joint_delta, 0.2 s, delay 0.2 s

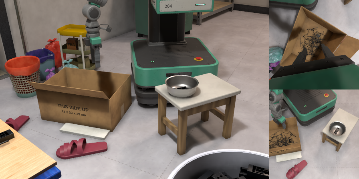R joints 66 43 38 71 0 28 6, 255 -435 304, 0 0 -100, 95 32 0, 60. Torso joints 182. Camera 1739 -322 897, -89 5 -46, 7 100 -3

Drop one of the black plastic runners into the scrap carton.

R500490498506500510500500
